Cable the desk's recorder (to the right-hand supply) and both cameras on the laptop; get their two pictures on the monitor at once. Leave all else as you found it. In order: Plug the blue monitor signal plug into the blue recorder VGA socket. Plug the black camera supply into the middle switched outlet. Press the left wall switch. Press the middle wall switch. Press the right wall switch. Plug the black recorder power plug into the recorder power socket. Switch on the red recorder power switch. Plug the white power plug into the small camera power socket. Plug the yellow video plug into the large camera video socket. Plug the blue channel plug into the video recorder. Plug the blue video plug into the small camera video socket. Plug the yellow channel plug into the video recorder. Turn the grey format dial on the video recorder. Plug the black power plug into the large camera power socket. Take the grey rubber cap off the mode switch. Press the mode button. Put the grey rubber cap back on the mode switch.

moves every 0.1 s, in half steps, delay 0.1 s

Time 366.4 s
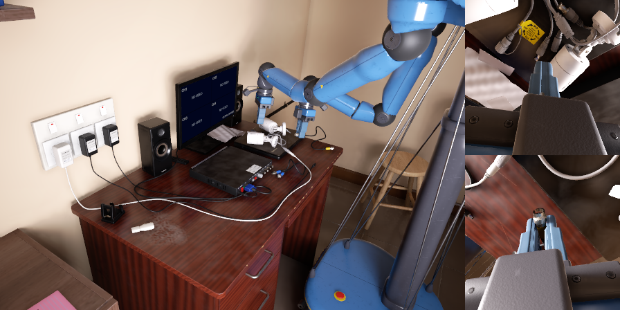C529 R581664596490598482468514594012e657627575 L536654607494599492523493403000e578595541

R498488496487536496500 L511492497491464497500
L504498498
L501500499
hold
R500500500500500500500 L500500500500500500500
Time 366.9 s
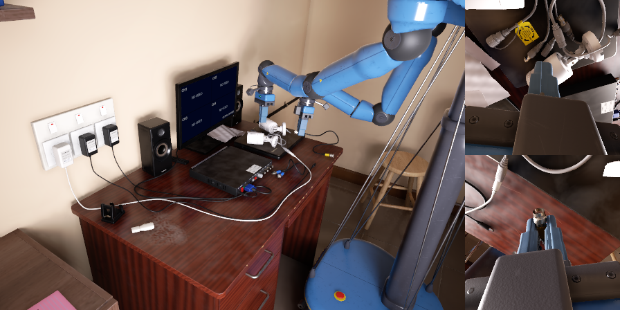C529 R580662595488597477489522597012e657627576 L539653607498599486544488411000e577590545

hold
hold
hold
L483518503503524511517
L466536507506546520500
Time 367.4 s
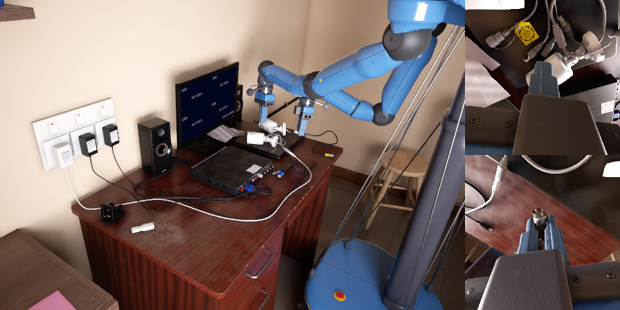C529 R580662596488597477489522597012e657627576 L538653607497599486541489410000e577590545

L461542507508554524500
L461540510509554525500
L463540509508554524500
L466538509506548522500
L475534506505528515500
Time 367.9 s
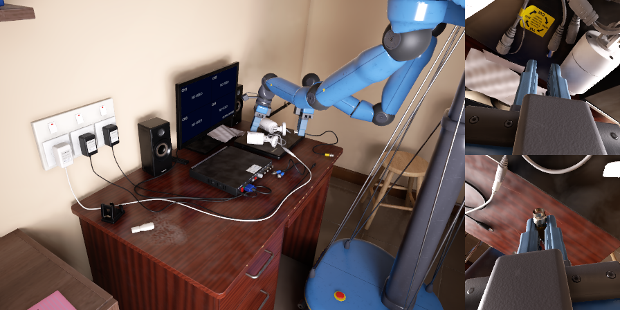C529 R580662596488597477489522597012e657627576 L527665609472596501494499400017e581598539

L486530503503510506500
L490526502
L493524502500500500500
L494514500
hold
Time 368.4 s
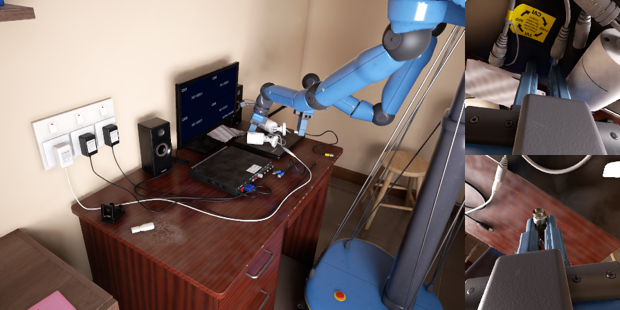C529 R580662596488597477489522597012e657627576 L524672610468595504485500401017e580598539

L500500494
L500500489
L498498487
L501498490
L514502491500500492500
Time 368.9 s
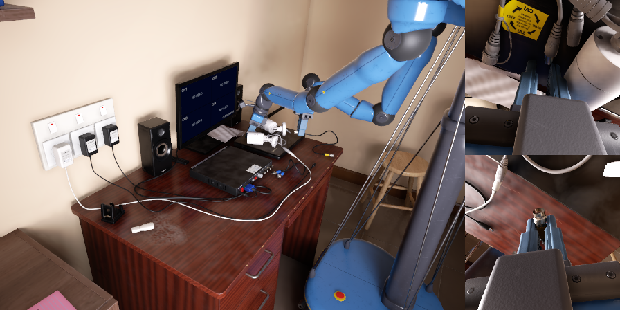C529 R580662596488597477489522597012e657627576 L523672608468595505485500401017e580600537

L525502494497500483500
L531502494497500480500
L532500495497500480500
L532502495497500480500
L530500498498500482500
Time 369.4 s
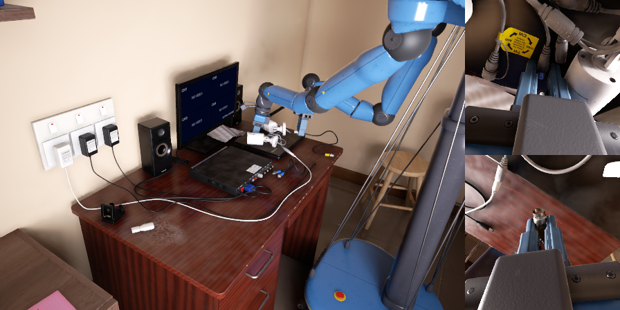C529 R580662596488597477489522597012e657627576 L531673607483599502485500401017e580600537

L520500497
L507500498500500497500
hold
hold
L499500499499500499483
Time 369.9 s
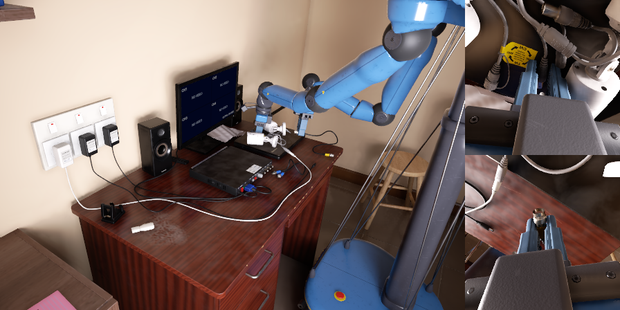C529 R580662596488597477489522597012e657627576 L534673606490599502485500401017e579600537

hold
hold
hold
L500498500
hold
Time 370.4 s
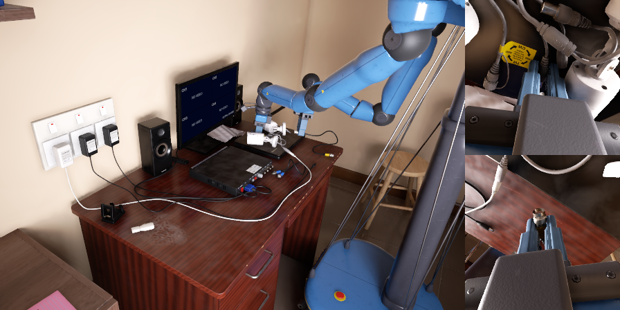C529 R580662596488597477489522597012e657627576 L534673606490600501485500401012e579599537

hold
hold
R500490494490524502500 L500470500
R498480490480550503500 L500440500
R497476492479558505500 L503432500
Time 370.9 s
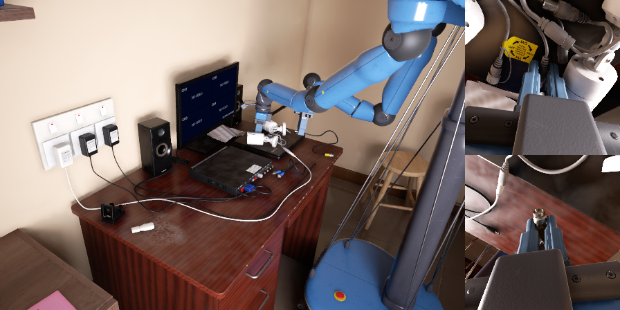C529 R580661595484595474502527596012e657627576 L534669606490599502485500401012e579600537

R495476490479558505500 L506438500500496500500
R497478492477558503500 L508452500494474497500
R496478493479558505500 L513468498489452495500
R493480496479554505500 L516476501486440495500
R490482502480548503500 L518482501486436495500
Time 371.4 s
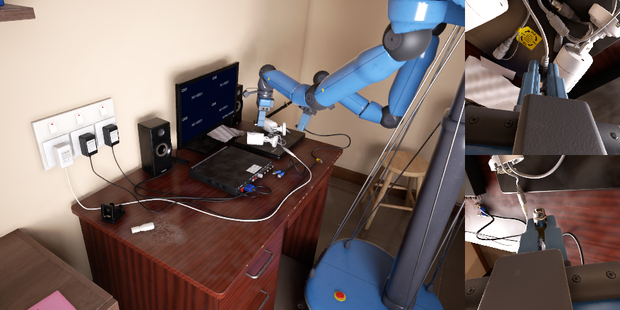C529 R579654593464588470550546574012e665628573 L536655606493600494511495401012e579598539

R483488512489530503500 L520484499486436495500
R479494519 L520484499487436493500
R485498513 L521486501487436493500
R494500506500500500500 L521488498487436493500
L523488497488436492500
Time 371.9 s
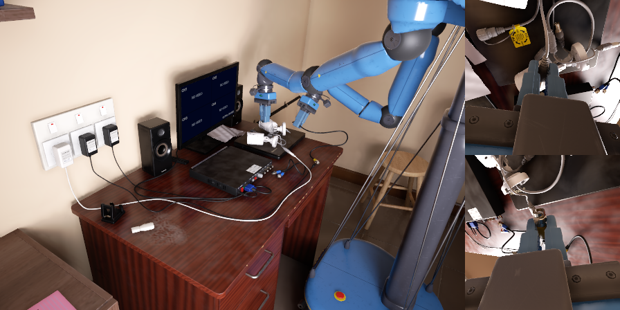C529 R575652596457585471561551560012e665628573 L542651606507598480566481427012e576586547

L525488497491436489500
L525490494494436486500
L525494491497434486500
L525496491497434486500
L525496494495436485500
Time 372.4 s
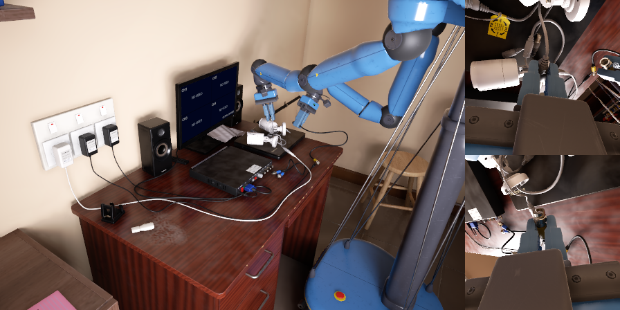C529 R575652596457585471561552560012e665628573 L549649605529594485593468481012e572584546

L525496494498436484500
L524496495502436486500
L524496495505436486500
L523496497507436487500
L520496497507436487500
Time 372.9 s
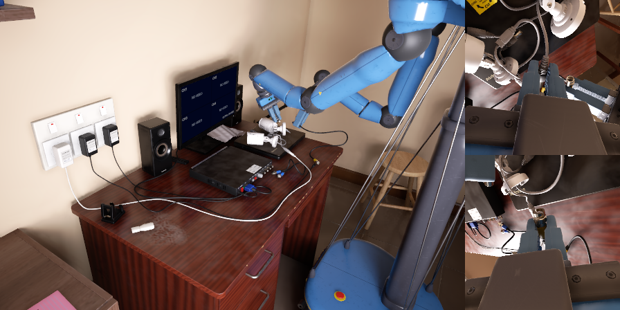C529 R575652596457585471561552560012e665628573 L555648604544589510582456536012e574599534

L518496498505440486500
L511498500504464490500
L504498498501488496500
L500498500
hold
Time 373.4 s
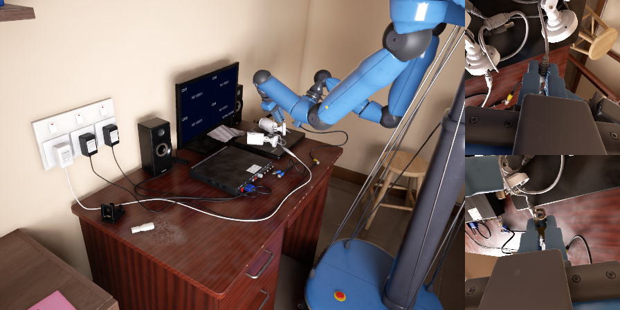C529 R575652596457585471561551560012e665628573 L558647603544585529561448560012e579610523

hold
hold
R501498499
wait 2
L507506507
L515512514501500501500
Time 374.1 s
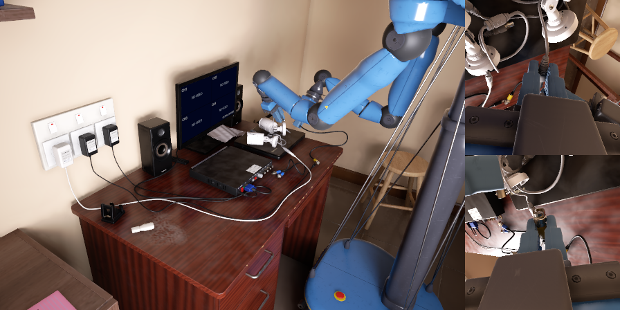C529 R575652596457585471561551560012e665628573 L558648603544585528561448560012e579610523

L517514517
L517514514
L516514515
L517512514
L514506505
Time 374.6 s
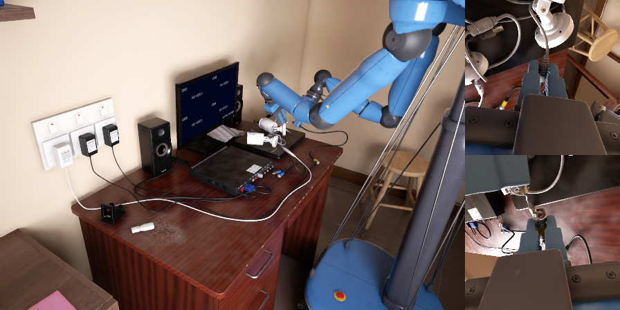C529 R575652596457585471561551560012e665628573 L563651607544585529561448560012e581610525

L508502497
L504500496
hold
hold
hold
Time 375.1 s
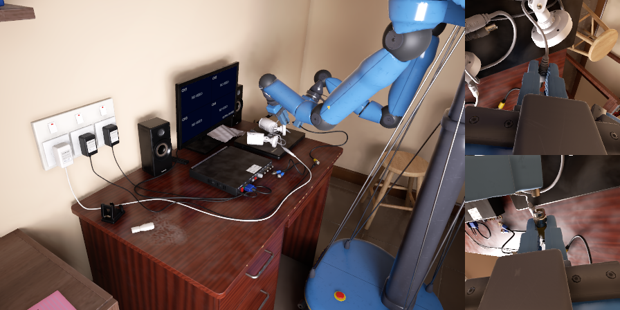C529 R575652596457585471561551560012e665628573 L565652608544585529561448560012e583611524

R500504500496496496500
R500506497491492492500
R497506497491490492500
R497506497491490492500
R497502500494494494500
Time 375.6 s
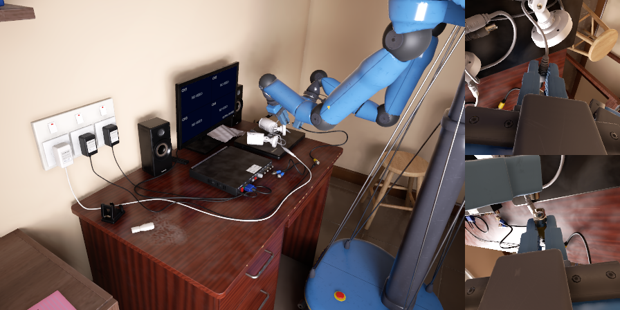C529 R575654595463586463560552561012e661628575 L565652608544585529561448560012e583611524

R497500503
R497500503
hold
hold
R497498500
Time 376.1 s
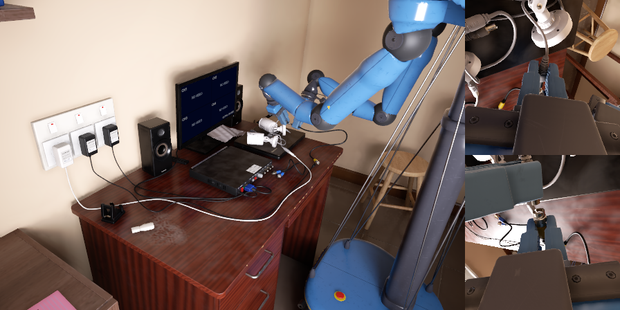C529 R574654596465586461560552561012e659627577 L565652608544585529561448560012e583611524

hold
R499498501
R500498500
hold
hold
R497500503
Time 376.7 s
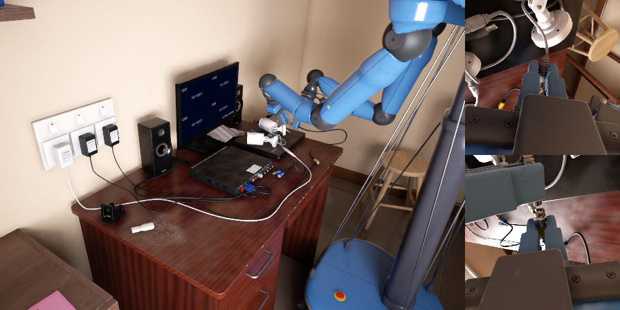C529 R574654596465586462560552561012e658627577 L565652608544585529561448560012e583611524

R493500507
R493500507
R496500504
R497498503
R497498503
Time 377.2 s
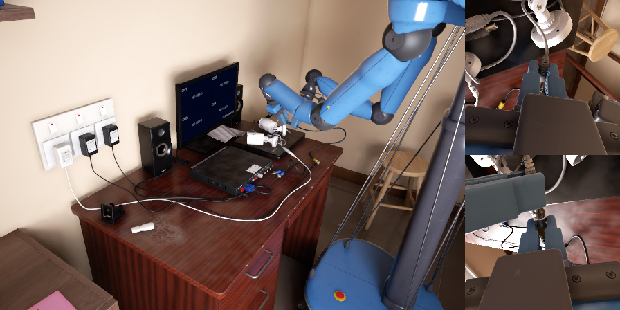C529 R572654597465586461560552561011e657627578 L565652608544585529561448560012e583611524

R496500504
R494500506
hold
hold
hold
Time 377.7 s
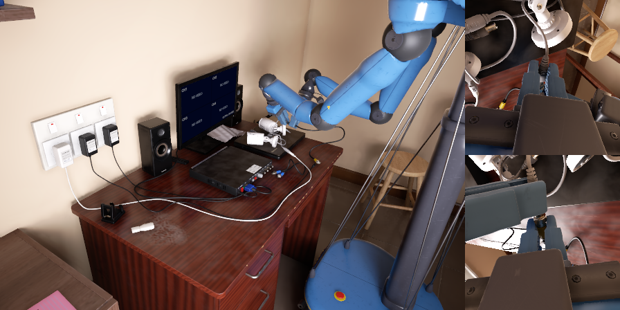C529 R571654598465586461560552561011e656626579 L565652608544585529561448560012e583611524

hold
R493498507
R488498513
R490500510
R494500506500500503500
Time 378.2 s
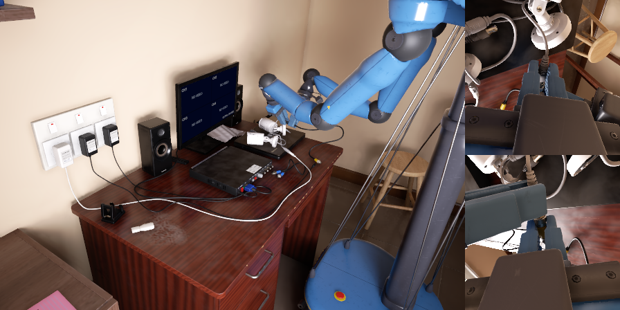C529 R570654599466586461560552561012e655626580 L564652608543585530561448560012e583611524

R494498503490500513500 L507500496508502488500
R496498502479500522500 L508498494519502477500
R494498500477502525500 L507498496523502473500
R494498500478502526500 L507498496523504473500
R494498503477502527500 L506498497525502471500
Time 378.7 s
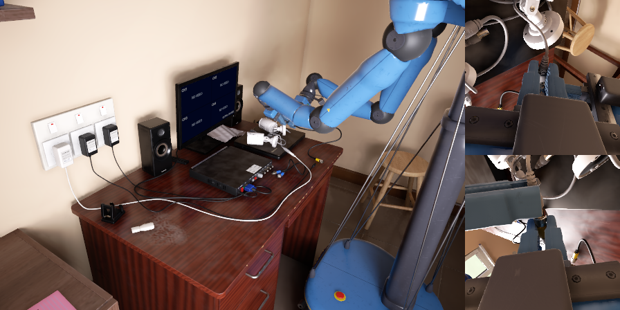C529 R570653599454572448550569552011e657626580 L564652608555573542552431550012e581612521

R494496503475502526500 L507498498525502471500
R496496502475502526500 L507498496523502473500
R496496502477502525500 L507498496522502474500
R494498503486502515500 L506498497514502483500
R496498504
